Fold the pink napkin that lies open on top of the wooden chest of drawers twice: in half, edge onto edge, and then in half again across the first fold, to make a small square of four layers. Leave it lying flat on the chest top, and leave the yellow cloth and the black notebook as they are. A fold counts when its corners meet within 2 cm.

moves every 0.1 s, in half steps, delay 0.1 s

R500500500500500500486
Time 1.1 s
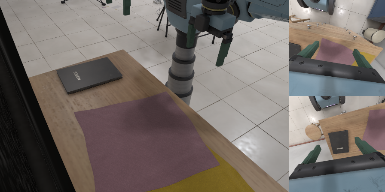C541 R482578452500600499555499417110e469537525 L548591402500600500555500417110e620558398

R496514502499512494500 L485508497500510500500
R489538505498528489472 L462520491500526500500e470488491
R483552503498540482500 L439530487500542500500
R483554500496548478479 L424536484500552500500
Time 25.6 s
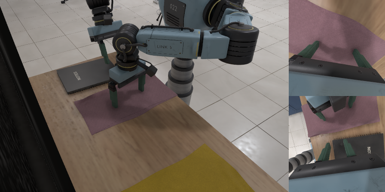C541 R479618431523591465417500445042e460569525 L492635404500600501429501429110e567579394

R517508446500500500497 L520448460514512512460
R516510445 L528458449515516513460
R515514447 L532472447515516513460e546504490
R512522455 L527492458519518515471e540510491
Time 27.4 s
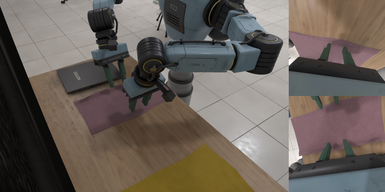C541 R483630414523590465416500445039e474580507 L500632389486597522416500445038e582583391

R501524498 L501522498
R500514500 L500512500
R500510500 L500508500
R500510500
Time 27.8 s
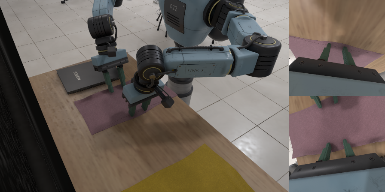C541 R483635413523590464416500445039e473583508 L500636389486597521416500445038e582585391

hold
R500508500
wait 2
R500508500502500501492 L500508500501500498492
hold
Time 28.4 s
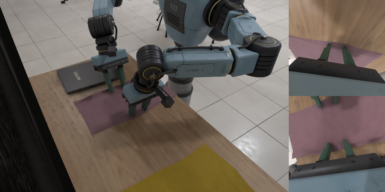C541 R483635413523590463416499445039e473583508 L500636389486597521416500445038e582585391

R500508500503500499492 L500508500501500498492
R500508500501500498492
R500508500501500498492 L501508498500500500492
R500508500503500499492
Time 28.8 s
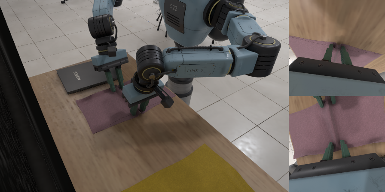C541 R483635414523590463416499445020e473583508 L500636389486597522416500445019e582585391

R501508498502500501492 L503508499501500498492
R503508499502500501493
R502508501501500498495 L500508500499500497496
R500508500501500498496
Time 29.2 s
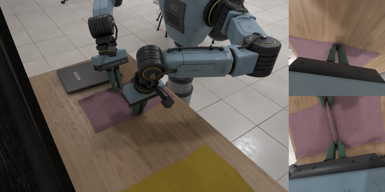C541 R483635414523590464416499446006e473583508 L500636389486597522416500445007e582585391

L500508500500500500497
R500508500502498501497 L501508498
L501508498501500498497
hold
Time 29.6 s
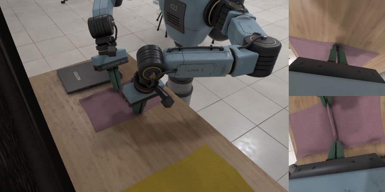C541 R483635414523590464416499445002e473583508 L500636389486597521416500445004e582585391

hold
hold
R493480495497500508500 L495480494494500508497
R490452490493500517500 L490450490488500518500
R486428488488502521500 L485428490485500521500
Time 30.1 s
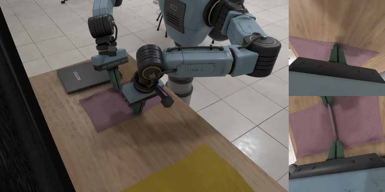C541 R482634413522590463417497445002e473582508 L499635388484597520416498445002e583585391

R485422490487500523500 L485422490485500521500
R481424489485500521500 L482422490487500523500
R485428487485500521500 L485428490488500521500e519476504
R488428489485500521500 L487430491486500520500
